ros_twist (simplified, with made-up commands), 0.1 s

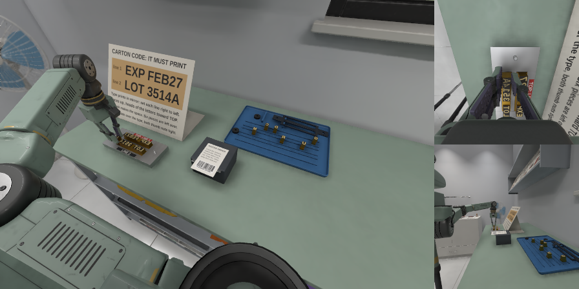R 534 544 879, 0 0 -100, 99 -10 0, 17. Base. Head 21 46. Camera 231 28 1319, 64 24 -73, 35 -94 0

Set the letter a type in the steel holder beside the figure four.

twist: {linear: {x: 0.000, y: 0.001, z: -0.022}, angular: {x: 0.00, y: 0.00, z: 0.00}}
gripper: {position: 0.012}
cmd_vel: {linear: {x: 0.000, y: 0.000}, angular: {z: 0.00}}
head: {pan: 0.00, tilt: 0.00}
